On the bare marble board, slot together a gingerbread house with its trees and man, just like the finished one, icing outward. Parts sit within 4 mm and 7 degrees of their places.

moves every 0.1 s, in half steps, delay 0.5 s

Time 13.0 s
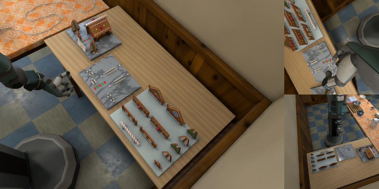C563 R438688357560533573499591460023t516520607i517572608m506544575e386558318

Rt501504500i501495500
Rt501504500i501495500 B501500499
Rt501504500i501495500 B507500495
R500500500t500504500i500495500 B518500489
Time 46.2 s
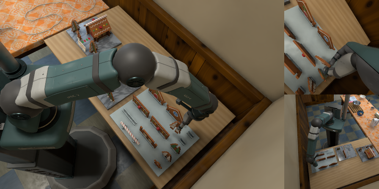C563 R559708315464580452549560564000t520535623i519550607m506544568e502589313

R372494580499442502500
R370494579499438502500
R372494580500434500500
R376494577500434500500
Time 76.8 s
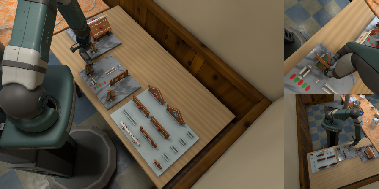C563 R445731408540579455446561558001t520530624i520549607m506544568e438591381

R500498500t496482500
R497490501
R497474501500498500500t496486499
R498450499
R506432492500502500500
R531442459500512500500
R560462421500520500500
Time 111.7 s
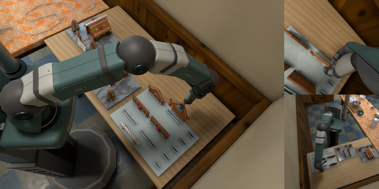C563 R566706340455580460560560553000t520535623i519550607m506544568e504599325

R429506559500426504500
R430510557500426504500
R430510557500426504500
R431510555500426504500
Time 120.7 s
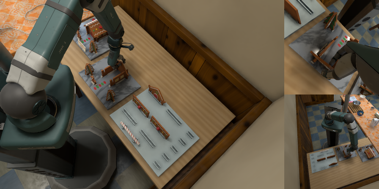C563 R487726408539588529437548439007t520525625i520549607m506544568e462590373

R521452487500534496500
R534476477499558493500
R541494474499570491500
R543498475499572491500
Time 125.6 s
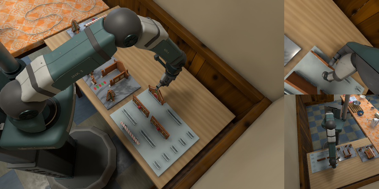C563 R541717368454580462562560551010t515522624i520549607m506544568e495593341

hold
hold
hold
Rt500498500
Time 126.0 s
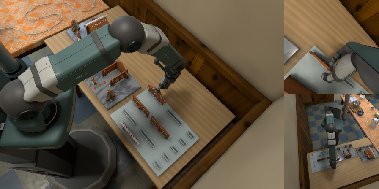C563 R542725369454580461561560551012t515519624i520549607m506544568e498600343

Rt501505500
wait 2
Rt501505500
Rt501505500
Rt501505500
Rt501505500
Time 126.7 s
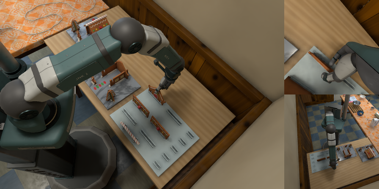C563 R542727369454580461561560552012t516519625i520549607m506544568e498602343

Rt501505500
Rt501505499
Rt501505499
Rt501505499
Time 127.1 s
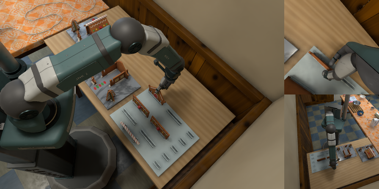C563 R542727369454580461561560552006t517526625i520549607m506544568e498602343

Rt501505499
R500496500t501505499
R500488500t501505499
R500468500
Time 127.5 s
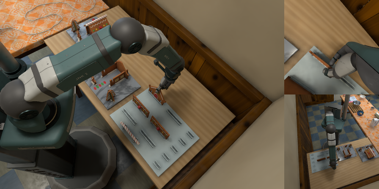C563 R542727369454580461561560552000t518532624i520549607m506544568e498602343

R497448501
R482426506500502500500
R460416513501504498500
R426428525502504496500
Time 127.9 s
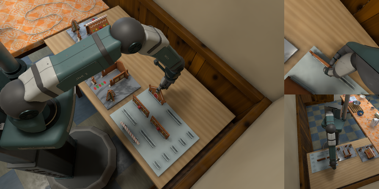C563 R542727369454580461561560552000t519535624i519550607m506544568e498602343

R394450533503506497500
R376472541503506497500
R371482543503504497500
R370490545506502496500
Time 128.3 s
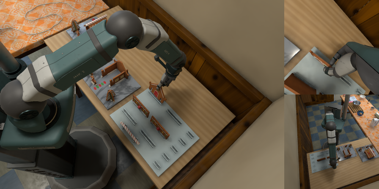C563 R541717369454580462561560551000t519536624i519550607m506544568e495594342

R368494544506500496500
R366494545505498498500
R367496546505496498500
R384500542507496499500
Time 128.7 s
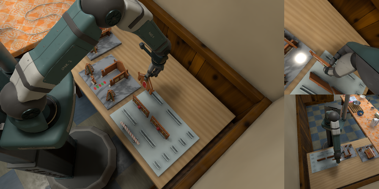C563 R521705376455582465565557550000t519536624i519550607m506544568e482577344

R405504533
R439512522502498501500
R469520513502498501500
R489516506
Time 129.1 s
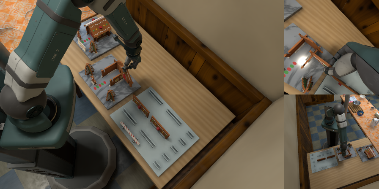C563 R494704385458585469567553553000t519536624i519550607m506544568e467569349

hold
hold
hold
R500508500503496499500
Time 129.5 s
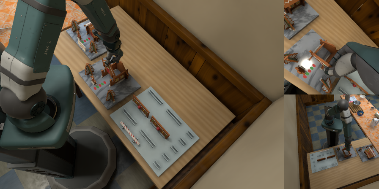C563 R475704392459586471566550556000t519536624i519550607m506544568e458566354

R499518502503492499500
R499532502501494498500
R501542503
R500540500
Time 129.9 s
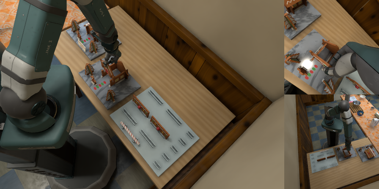C563 R473707393459586471565550557000t519536624i519550607m506544568e458568355

R500530500
R500522500
R500516500
R501510498
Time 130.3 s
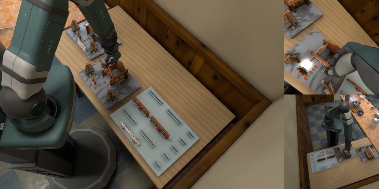C563 R473709393461587470564549559000t519536624i519550607m506544568e459570358

hold
hold
hold
R497508503500498500500
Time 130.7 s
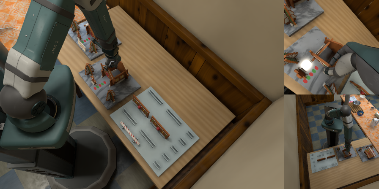C563 R473717393461587470564549560000t519536624i519550607m506544568e461575362

R496516505
R496522505
R497524503
R499522502
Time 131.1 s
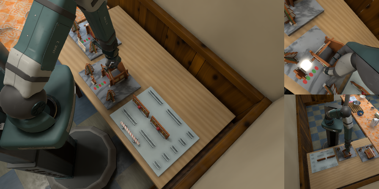C563 R473719393461587470564549560000t519536624i519550607m506544568e461576362

R500518500
hold
hold
hold
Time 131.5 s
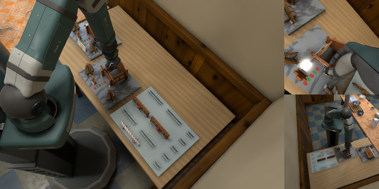C563 R472722394461587470563549560000t519536624i519550607m506544568e462579364

Rt500497500
R500502500
hold
Rt500498500
Rt500496501
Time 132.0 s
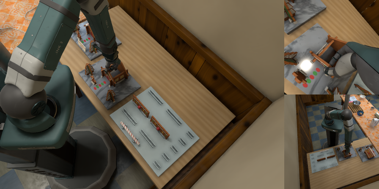C563 R472725394461587470563549560000t519536624i519550607m506544568e463581366

hold
Rt500496501
hold
Rt500497500
hold
Rt500497500
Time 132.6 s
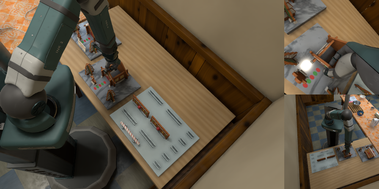C563 R472725394461587470563549560000t519532624i520549607m506544568e463582366

Rt500497500
Rt496482500
R502492501
R504482502t497486499
R502464501
R501450498
R505442493500502500500
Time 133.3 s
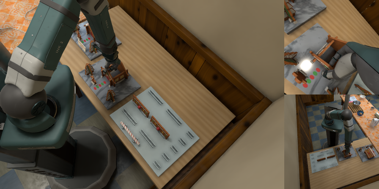C563 R472725394461587470563549560007t519525625i520549607m506544568e463582366

R511444489500504500500
R513460486500504500500
R512478488500504500500
hold
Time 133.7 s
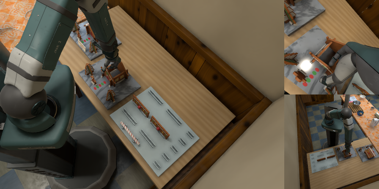C563 R472720394461587470563549560023t516509624i520549607m506544568e462579364

R503498497
hold
hold
Rt501500500
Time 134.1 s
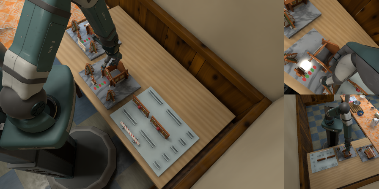C563 R474710392461587471565548559024t516508624i520549607m506544568e460570357

Rt501498501i499505507
Rt501491501i496522517m500500502
Rt500486500i494543518m500499503
Rt500484499i497545510m500499504
Rt499488498i500531501m500500505
hold
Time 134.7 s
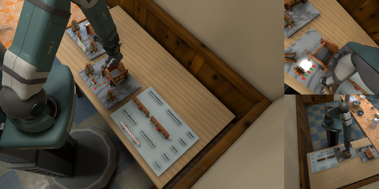C563 R475710391461587471565549558023t516508624i520549607m506544568e460570356

Ri501507498
hold
hold
R502490496502506501500t500507501i500495501
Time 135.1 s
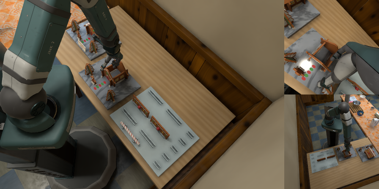C563 R475710391461587471565549558056t516495625i514589627m506543571e460570356

R507484490504514500500t500516501i500489501
R517486475509532499500i500487501
R526494459513550499500t499512500i499487500
R532504451518562499500t499512500i499487500
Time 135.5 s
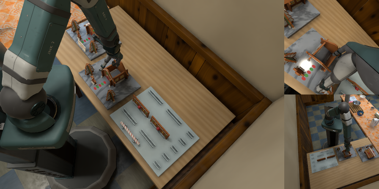C563 R475710391461587471565549558070t516489623i515604624m506543575e460570356

R534510445520568498500t500514500i500488500
R535512443522570499500t500513500i500488500
R536514441524570499500t500510500i500488500
R537516444524570499500t500501500i500496500
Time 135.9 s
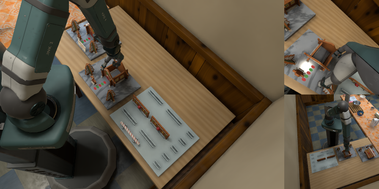C563 R476708389458588479572547552052t516502625i516594625m506543575e460567353

R540516447526568500500t500508499i501490499m500500498
R544516449529568499500t500502500i500496500m500500499
R545516450529568499500t500503500
R547518451530568500500t501508498i501492498
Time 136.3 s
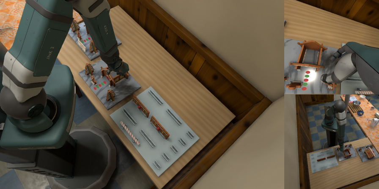C563 R483709380457589513589541519030t515516625i515579625m506543575e465566348

R549518451532566501500t502523494i503478493m500500497
R545518450533566499500t500505499i500495499m500500501
R542520446536566498500t499493502i499509503
R537520444538564499500i498515504
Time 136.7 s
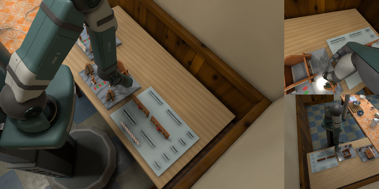C563 R491712371473583548589541480018t515523624i515569625m506543573e474570344

R531522442539562499500
R522528438542562498500
R514536436542558498500
R503552447534546497500
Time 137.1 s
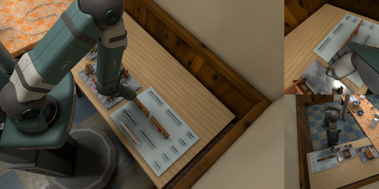C563 R501715364498571570575548454000t516536621i517556622m506543572e485579342

R495566461525532498500
R491560476513516499500
R492542488504506500500
R496520494
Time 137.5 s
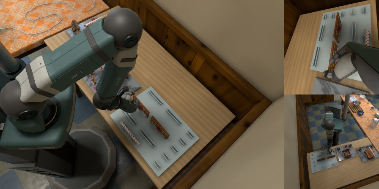C563 R510719351538546580547565440017t515525625i515569625m506543574e497594338

hold
hold
R500500500
R500502500
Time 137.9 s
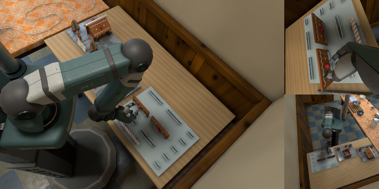C563 R510730343558531575533576444017t515524625i515570625m506543574e505616336

R503508503
R508514506
R515516511500498500500
R518516514
R517512516500496500500
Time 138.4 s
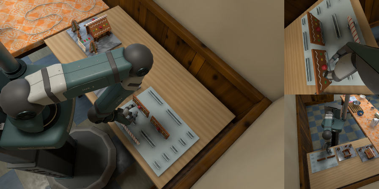C563 R509733342559531575533576444017t515524625i515570625m506543574e506619336

R518506514
R515502511
R509500508
R505500504
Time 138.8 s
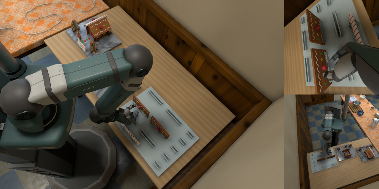C563 R511735344558531575533576444017t515524625i515570625m506543574e506621337

hold
hold
Rt500507500i500496500
hold
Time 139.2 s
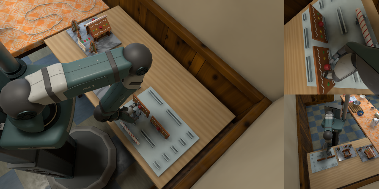C563 R514737347557531576534576444017t515524625i515570625m506543574e505620338

Ri500495500
Rt500505500i500495500
Rt500505500i500495500
Rt500500499i500495500
